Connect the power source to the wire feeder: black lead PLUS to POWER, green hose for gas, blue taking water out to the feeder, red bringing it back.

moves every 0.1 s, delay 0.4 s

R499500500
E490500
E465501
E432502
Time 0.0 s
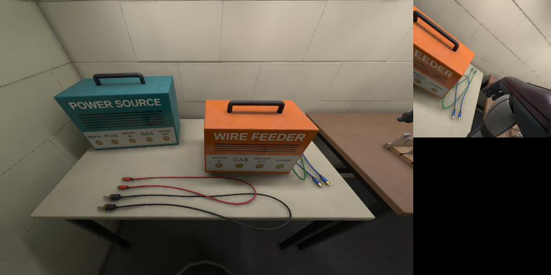C541 R602537302500600500522500597080t513490603i518589604m503590605r489590602l476588586e603513215 E513542

E402503
E385503
E386503
E406503
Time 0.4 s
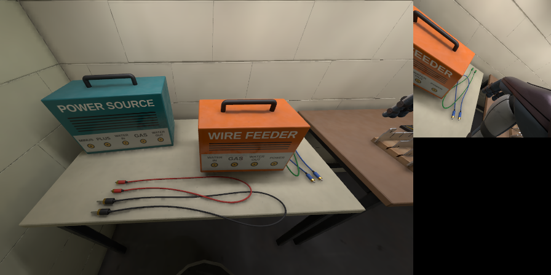C541 R596537310500600500515500599080t513490603i518589604m503590605r489590602l476588586e604513224 E508542

E440502
hold
hold
hold
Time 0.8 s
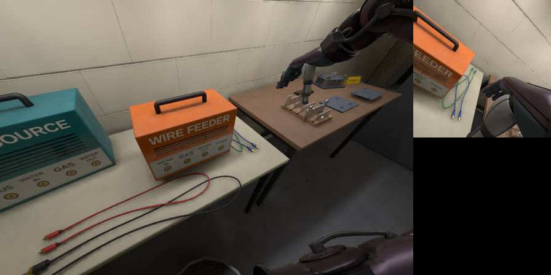C542 R550537347500600500468500595080t513490603i518589604m503590605r489590602l476588586e596513273 E481543

hold
hold
hold
hold
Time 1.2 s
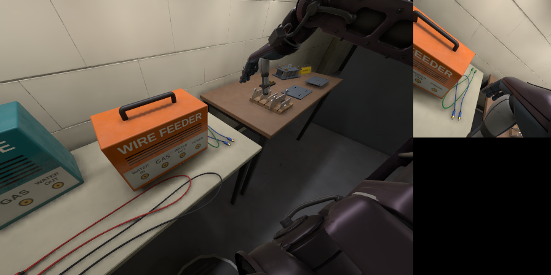C542 R532537353500600500454500589080t513490603i518589604m503590605r489590602l476588586e588513288 E472543

Rr500499500
Ri501500500m501500500r500485501l500495502
Ri502500500r501459492l503472506
Rm502500500r502447467l506450491
Rr502461457l506451467
Rr501484465l502473462
Rr501497484l501494474
Rr500499494l500502490
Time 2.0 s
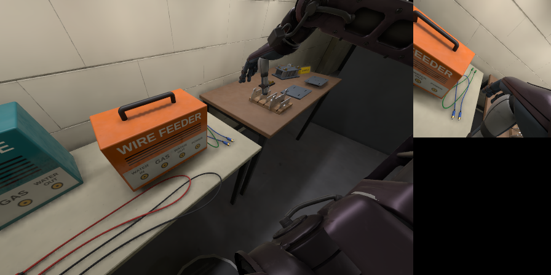C542 R532537353500600500454500589080t513490603i519589604m504590605r490573603l477580589e588513288 E472543

Rr500500496l501500496
B500502506
Rl500500499 B500507517
Rl500500499 B500512531
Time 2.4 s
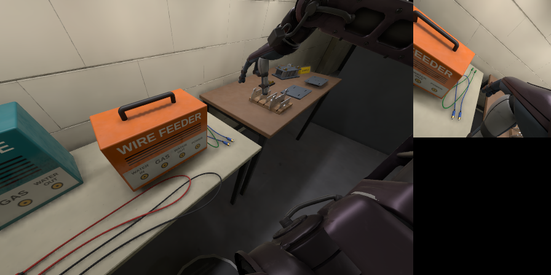C542 R532537353500600500454500589080t513489603i520589604m505590605r491534560l482532555e588513288 E472543

B499517543
B499521554
B498524563
B498526569
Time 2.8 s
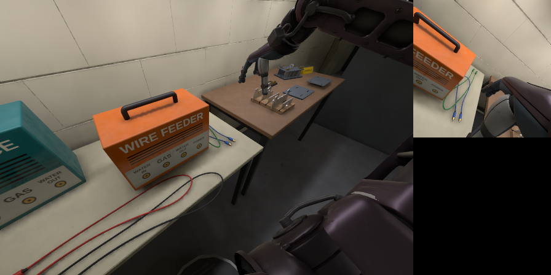C542 R531537353499600500454500589080t513489603i520589604m505590605r491534556l482533551e587513288 E472543

B498528573
R499499499 B498529575
B498528573
B498527570
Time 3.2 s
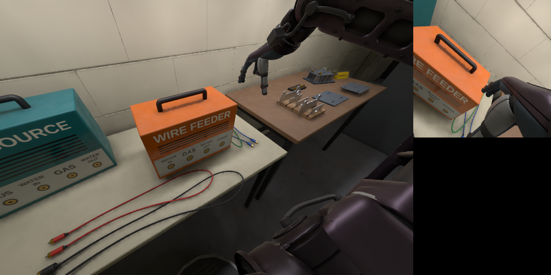C542 R531537353500600500454500589080t513489603i520589604m505590605r491534556l482533550e588513288 E472543

B498525565
B498522557
B499517546
B500513535
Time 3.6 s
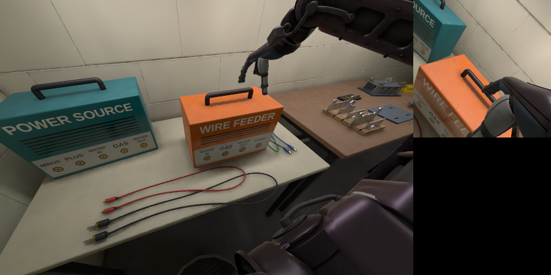C542 R531537353500600500454500589080t513489603i520589604m505590605r491534556l482533550e589513288 E472543

B500508521
B500504509
hold
hold
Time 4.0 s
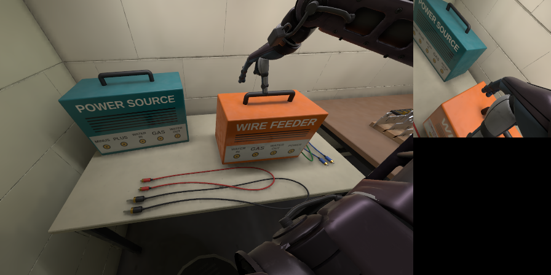C542 R532537354500600500454500589080t513489603i520589604m505590605r491534556l482533550e589513288 E472543

hold
hold
hold
hold
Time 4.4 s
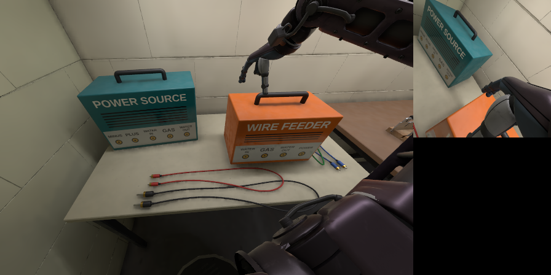C542 R532537354500600500454500589080t513489603i520589604m505590605r491534556l482533550e589513288 E472543

hold
R496501496t500505501i500493501m500494500
R493502493t500512501i500485501m500488500
R494502494t500512501m500488500
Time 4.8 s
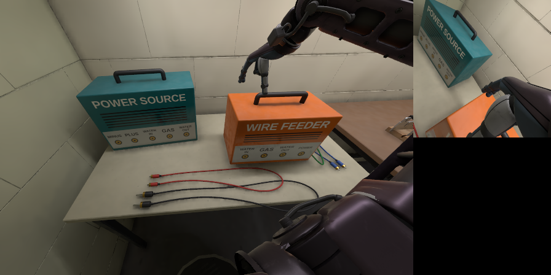C542 R531537353500600500454500589080t513489603i520589604m505590605r491534556l482533550e588513288 E472543

Rt500513500i500489500m500488500
Rt500512500i500489500m500488500
Rt500512500i500488500m500488500
Rt500513500i500489500m500488500
Rt500507499i500498499m500497499r500500499
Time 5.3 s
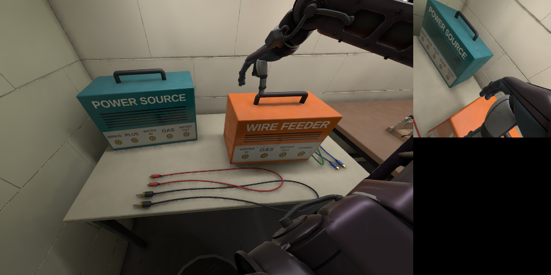C542 R530538352500600500454500589066t513499605i520576605m505579605r491534556l482533550e588513288 E472543

Rt502526493i499489497m500488496r500500498l500500498
R498499499t500502500i500499500m500498500r500500499l501500500
Rt502519495i499488498m499488498r500500499l500500499
R498499499t499490503i501503502m500502502r500500501l500500501
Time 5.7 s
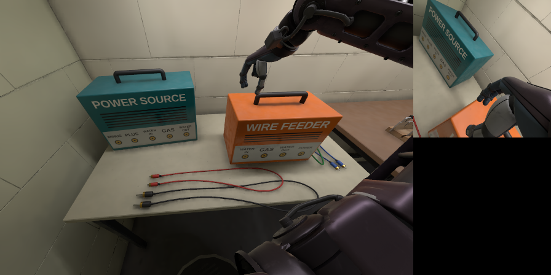C542 R530538352500600500454500589038t513513605i520563605m505565605r491534556l482533550e588513288 E472543

Ri501503501
hold
hold
hold
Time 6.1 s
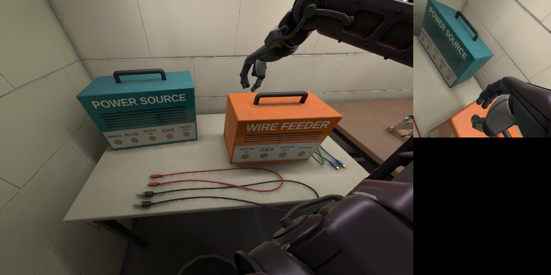C542 R530538352500600500454500589018t513527603i519557604m505558604r492534555l482533549e588512288 E472543

R497501498499500502500
R494502496498499507500e504506499
R490504493496498512500e507509498
R486504490494498517500e509513498
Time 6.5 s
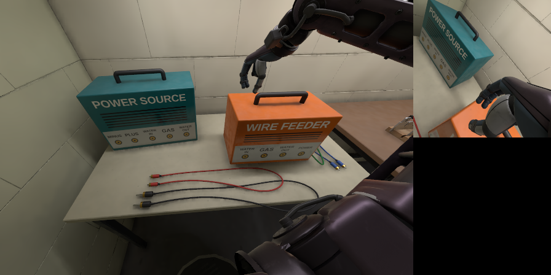C542 R530538352500600500454500589028t513519605i520560605m505560605r492533555l482533550e588512288 E472543

R482503487492498521500e510517499
R478501485489497527500e511522499
R474497483487497532500e512526500
R471492482485497536500e512530501
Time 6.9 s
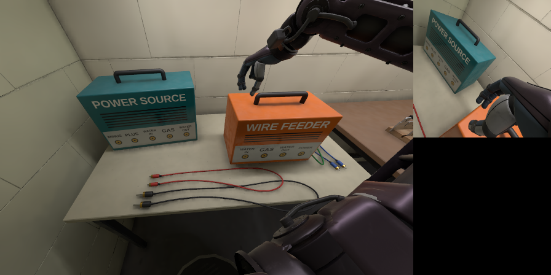C542 R527539350488599496453498588028t513519605i520560605m505560605r492533555l482533550e590514287 E472543

R469485482482497540500e510533504
R468477483478497544500e507536508
R470470487474498546500e504540512
R473466491470498547500
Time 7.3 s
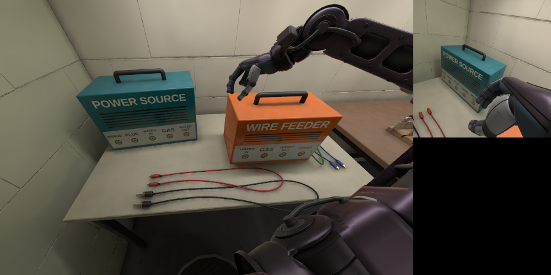C542 R516538343451585480451492587028t513519605i520560605m505560605r492533555l482533550e594522287 E472543

R476466496465498545500
R477468503459497542500
R475474509454495538500
R469485513450494532500e476531532
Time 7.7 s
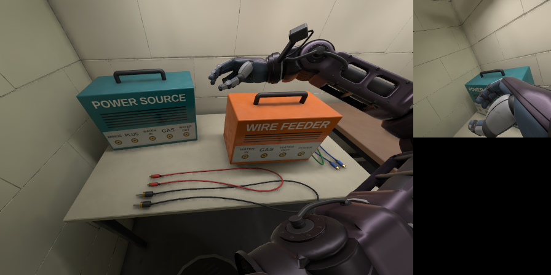C542 R503526336414530459454491588028t513519605i520560605m505560605r492533555l482533550e597536289 E472543

R459497512447492523500e473516532
R447512506445489511500e468507533
R438526496444487501500e463504534
R438537489443485493500e463499530
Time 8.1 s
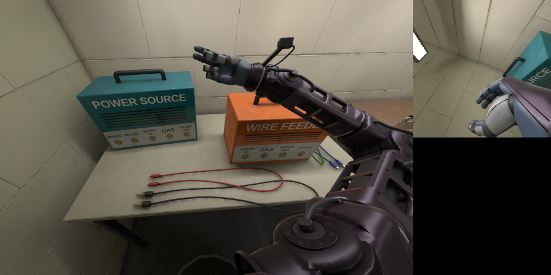C542 R495513337418463457450511586029t513519605i520560605m505560605r492533555l482533550e593553299 E472543

R445542485440485490500e466495525
R452544480438485488500e469492521
R458545471438487484500e471488518
R464547461440488480500e470486516
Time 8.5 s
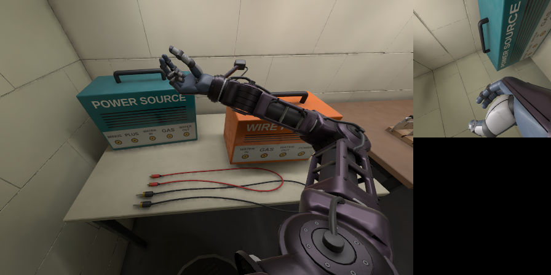C542 R473517341432426499434560544029t513519605i520560605m505560605r492533555l482533550e580558313 E472543

R471546452444489476500e470485515
R480544446449490472500e470486514
R490538443454492470500
R499533442459493468500
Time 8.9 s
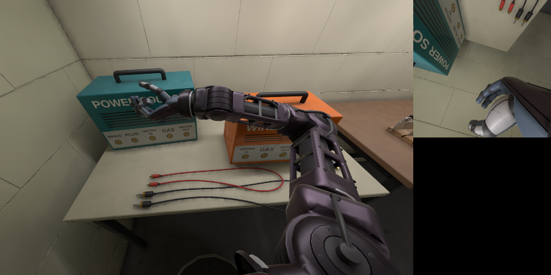C542 R453537333417458538446577467029t513519605i520560605m505560605r492533555l482533550e566556322 E472543

R506529444464494467500
R512523449470495467500e477479504
R516518454475496469500e480476502
R518512460480497471500e483483502
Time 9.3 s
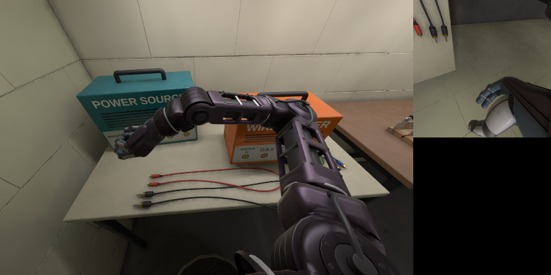C542 R446556311409521535478548415029t513519605i520560605m505560605r492533555l482533550e554550328 E472543

R518508466484498475500e484489501
R516505473488498478500e487490501
R513502479491499482500e489494501
R510501485493499487500e492495500
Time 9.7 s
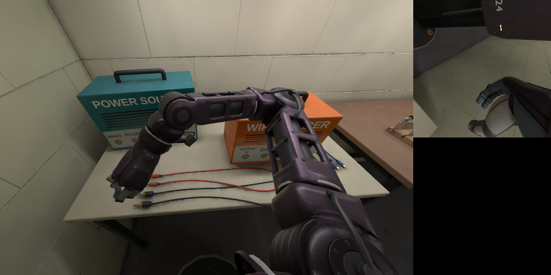C542 R453567290428569511498514401029t513519605i520560605m505560605r492533555l482533550e544543330 E472543

R507500490496499492500
R503500495498499496500
hold
hold
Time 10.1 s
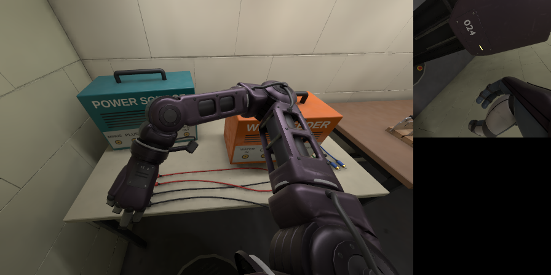C542 R460570279451587497502498400029t513519605i520560605m505560605r492533555l482533550e538539330 E472543

R495512510
R490526521
R486538532
R483544538e497528502
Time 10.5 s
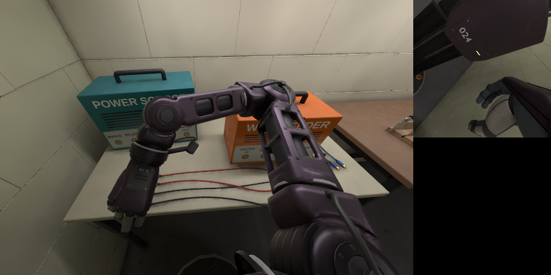C542 R461570278456590494502495400029t513519605i520560605m505560605r492533555l482533550e537538330 E472543

R482550542
R481552544
R481550543501501500500e486526499
R482547540
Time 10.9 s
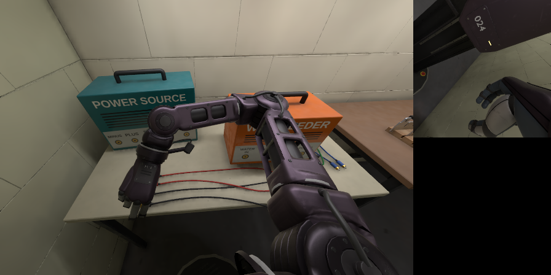C542 R457582288456590494503494400029t513519605i520560605m505560605r492533555l482533550e536546331 E472543

R485540534
R488533528
R491522519
R494513511
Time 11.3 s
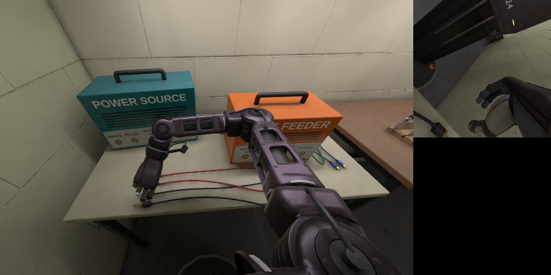C542 R450602305456590494502494400029t513519605i520560605m505560605r492533555l482533550e532558331 E472543

R497506504
hold
hold
hold
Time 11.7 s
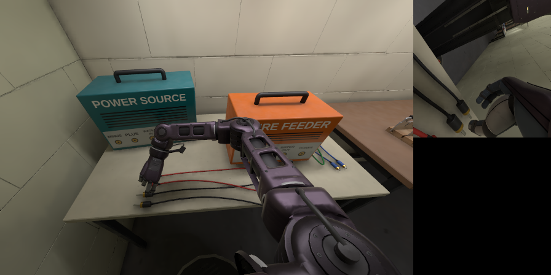C542 R446614316456590494502494400029t513519605i520560605m505560605r492533555l482533550e526565330 E472543

hold
R499511498
R498524497e496510497
R497534496e494516495
R498535496500501500500e494517495
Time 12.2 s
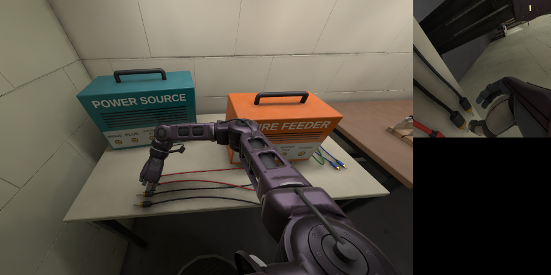C542 R446615317456590494502495400029t513519605i520560605m505560605r492533555l482533550e525566329 E472543

R499528497
R499519498
R497510498
R494503499
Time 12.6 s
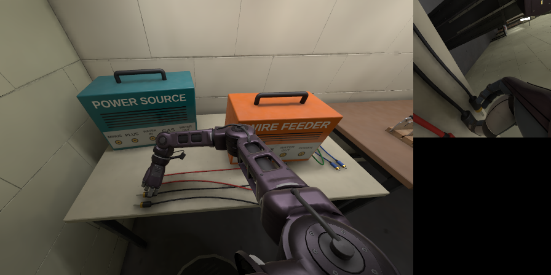C542 R445626316456590494502495400029t513519605i520560605m505560605r492533555l482533550e523570328 E472543

R490500498
R486500498
R487501498
R489502498
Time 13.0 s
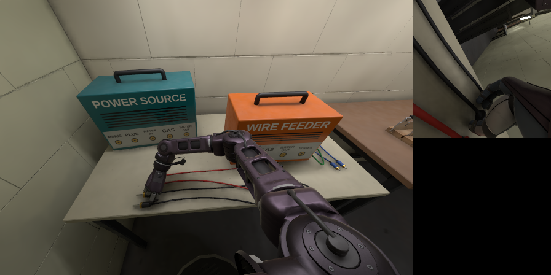C542 R444633316456590495501494400028t513519605i520560605m505560605r492533555l482533550e522575327 E472543

hold
Ri500501500
hold
hold
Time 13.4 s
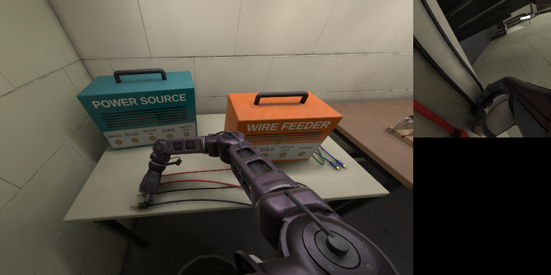C542 R439633316456590495501494400028t513519605i520559605m505560605r492533555l482533550e517576326 E472543

Rt500506500i500496500m500495500
hold
Rt500506500m500495500
Rt500505500i500495500m500495500
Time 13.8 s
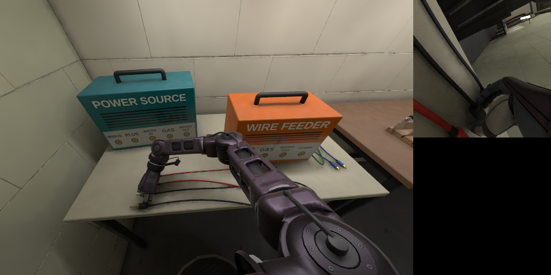C542 R438633315456590494501494400028t513519605i520559605m505560605r492533555l482533550e516576326 E472543

Rt500500499m500500499
Ri500495500
Ri500494500
hold
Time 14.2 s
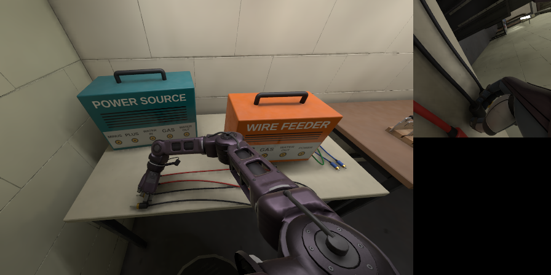C542 R438633315456590494501494400021t513523605i520558605m505556605r492533555l482533550e516576326 E472543

Rt500499500i500493499m500501500
Ri500492499m500501501
Rt501510498i499493498m500497499r500500499l500500499
Rt502522493i499489496m499491497r500500498l501500498
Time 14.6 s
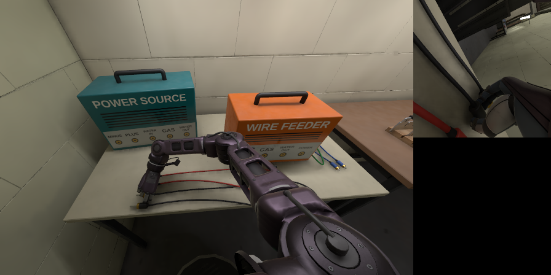C542 R438633315456590494501494400021t513523604i520555606m505556605r492533555l482533550e516576326 E472543

Rt503530488i498485494m499487495r500500497
Rt503527489i498484494l501500498
R500498501i497482493m500488495r500500498l501500498
R500490502501501500500t503526489r500500498
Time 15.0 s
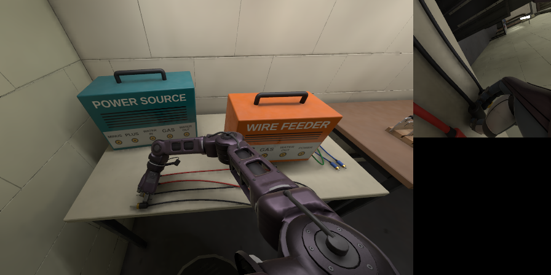C542 R438633315456590494501494400018t513523604i520552606m505555604r492533555l482533550e516576326 E472543

R499480505500505500500t503523491i498484494m500490496r500500498l500500498
R498473509500511501500t502519494i499487496m499493498r500500498l500500498e513483507
R497471515501518502500t503521492i498487495m499493497r500500498
R496473522502524503500t503524491i497486495m499491497r500500498l500500498
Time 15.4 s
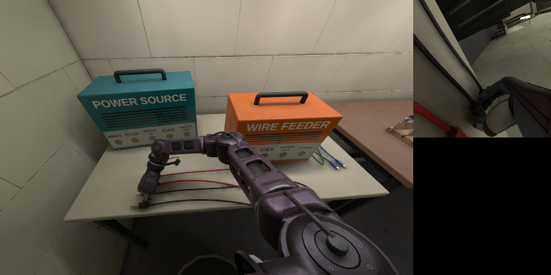C542 R439632316456590495501494400015t512525604i520552606m505554604r492533552l483533547e516576326 E472543

R495478527502529503500t504527489i497484494m500489496r500501498l500501498
R494484529502531503500t504528488m500489495
R494490529503532503500e515485504
R493495529504532502500r500501499l500501499e508480504
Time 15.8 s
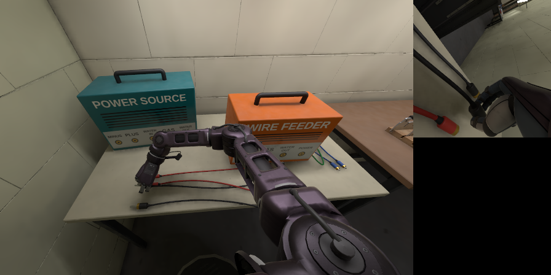C542 R438622321454589504482495402016t512525604i520552606m505554604r492533550l482533545e521570328 E472543

R493499528504532502500e500475504
R493500527503530502500e493471503
R494501526503529501500e492481501
R493502526503529501500r499501499e490499500
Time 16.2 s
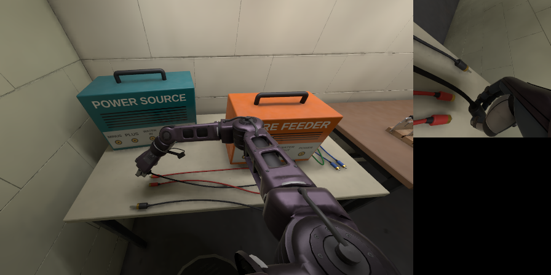C542 R436616332457587524447497415015t512525604i521552606m506554604r492534548l482534543e528565330 E472543

R492505527504529501500e491517498
R493506527504528501500
R494507523504525500500
R496507517503519500500
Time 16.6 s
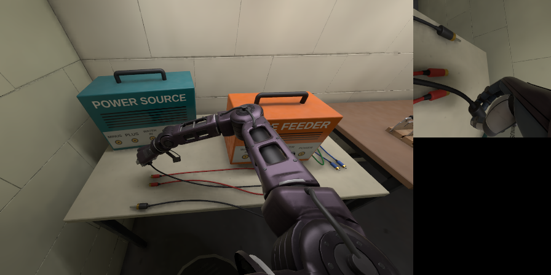C542 R434617346472584546414499449015t512525604i521552606m506554604r492535547l482535543e527555331 E472543

R497505510502512500500
R499503505501507500500
hold
hold
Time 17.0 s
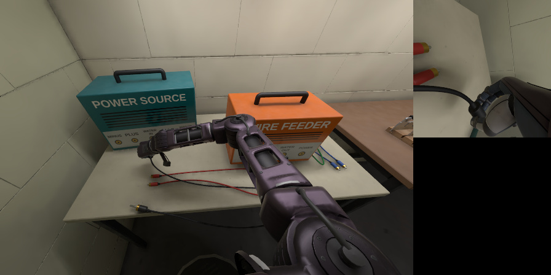C542 R431619357490582557401500483015t512525604i521552606m506554604r491535547l482535543e522563330 E472543

hold
hold
Rt505528487i496484493r500501500
hold
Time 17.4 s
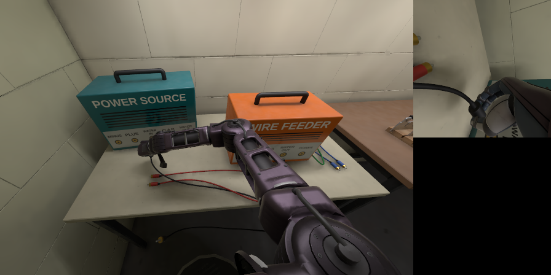C542 R431620359494581558400500491015t512525604i521552606m506554604r491535547l482535543e520566329 E472543

R501500498
hold
R500499499
hold
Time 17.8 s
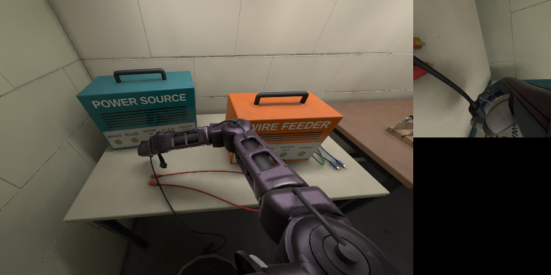C542 R431620359494581558400500491015t513525604i520552606m506554604r491536547l482535543e520566329 E472543

hold
B500501500
B504509500
Rt503527488i498482493 B510522500
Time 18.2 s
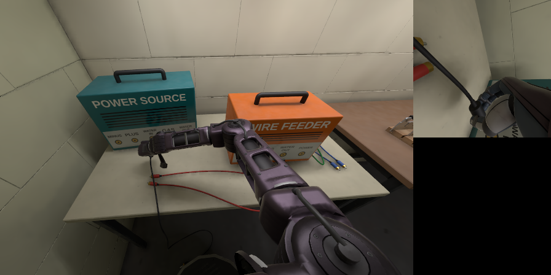C542 R432620359495581558400500491015t514525604i519553606m505553604r491536547l482535543e521566329 E472543

R496500499500500499500 B516535500
R495501499 B520543500
B519542500
B516534500
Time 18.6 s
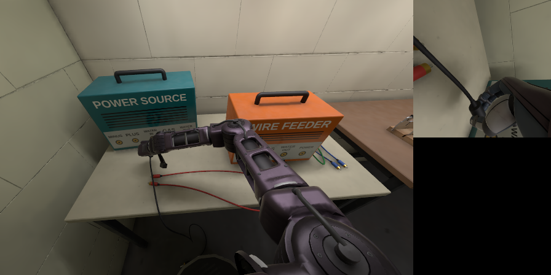C542 R431620359494581558400499491015t514525604i519553606m505553604r491536547l482535543e520566329 E472543

B509520500
R504498499
hold
hold
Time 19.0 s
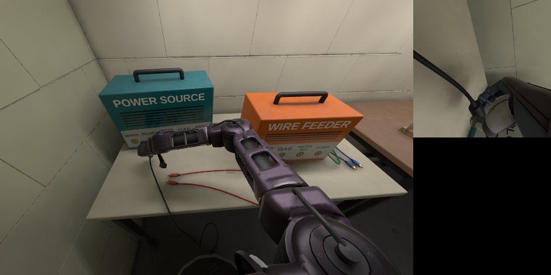C542 R432621359495581558400501491015t514525604i520553606m505553604r491536547l482535543e524566329 E472543

Rt502527488m499490496
hold
hold
hold
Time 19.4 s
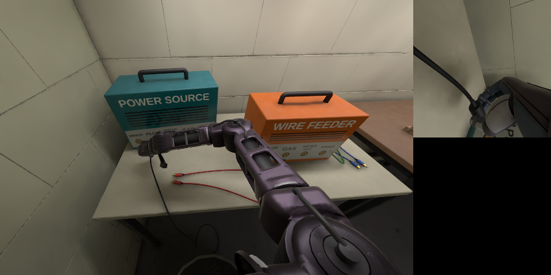C542 R432620359495581558400500491015t514525604i520553606m505553604r491536547l482535543e520566329 E472543

hold
hold
R499499498
R499500501
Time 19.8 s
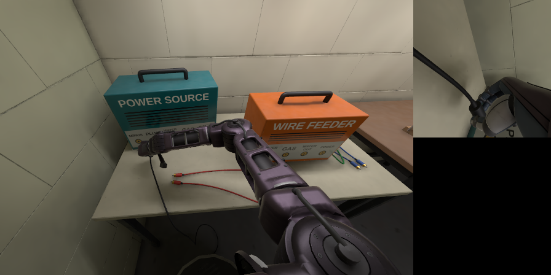C542 R432620359495581558400500491015t513525604i520553606m505554604r491536547l482535543e521566329 E472543

R499501509502498500500
R500502517503497500500
R499503521503496501500
R499502521503497501500
